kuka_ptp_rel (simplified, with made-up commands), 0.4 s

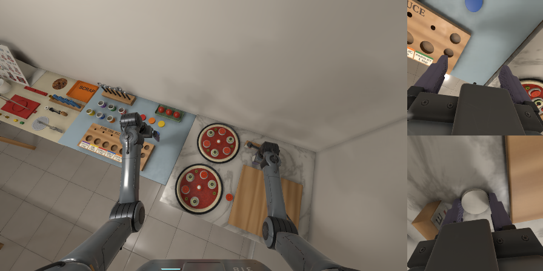R joints 5 1 12 71 1 -76 102, 433 -327 854, 0 0 -100, -91 42 0, 49. L joints 14 2 6 84 3 -98 -9, 510 303 1007, 0 0 -100, 0 -100 0, 94. Torso joints 754. Base. Head 0 68. Camera 217 0 1782, 37 0 -93, 0 -100 0

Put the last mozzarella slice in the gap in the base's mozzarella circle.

R: PTP_REL {A1 -6.07, A2 -1.59, A3 -3.88, A4 12.09, A5 3.80, A6 -5.77, A7 2.59}
R: GRIP(48.3)
